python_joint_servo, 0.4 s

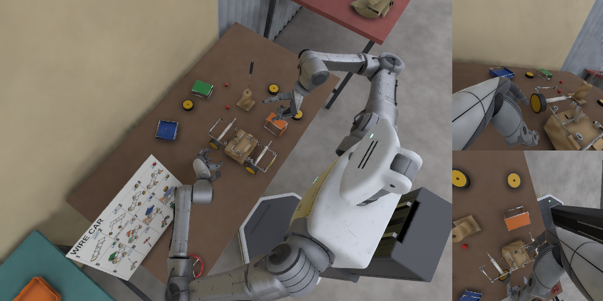R joints 6 73 -2 133 -88 76 18, 412 -250 231, 66 59 -46, -57 -1 -82, 58, tips 10 0 134, 16 101 136, 7 47 80, -11 44 71. L joints 31 46 -51 108 -133 30 -111, 516 1 70, -10 -76 -64, -99 13 0, 39, tips 12 -13 134, 16 -89 135, 7 -47 80, -11 -43 72. Torso joints 694. Base. Camera 236 330 1204, 21 -31 -93, -81 -58 1
right.servo_j([0.105, 1.276, -0.042, 2.326, -1.541, 1.328, 0.315])
right.gripper.move(0.058)
right.move_thumb(0.010, 0.000, 0.134)
right.move_index(0.016, 0.101, 0.136)
right.move_middle(0.007, 0.047, 0.080)
right.move_ring(-0.011, 0.044, 0.071)
left.servo_j([0.544, 0.797, -0.891, 1.881, -2.321, 0.532, -1.931])
left.gripper.move(0.039)
left.move_thumb(0.012, -0.013, 0.134)
left.move_index(0.016, -0.089, 0.135)
left.move_middle(0.007, -0.047, 0.080)
left.move_ring(-0.011, -0.043, 0.072)
torso.move(0.694)
base.move(0.000, 0.000, 0.000)

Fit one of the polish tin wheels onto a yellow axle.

right.servo_j([-0.188, 1.335, 0.188, 2.377, -1.715, 1.232, 0.066])
right.move_thumb(0.011, 0.000, 0.134)
left.servo_j([0.545, 0.796, -0.890, 1.882, -2.322, 0.534, -1.930])
left.move_thumb(0.013, -0.013, 0.134)
left.move_ring(-0.011, -0.044, 0.071)
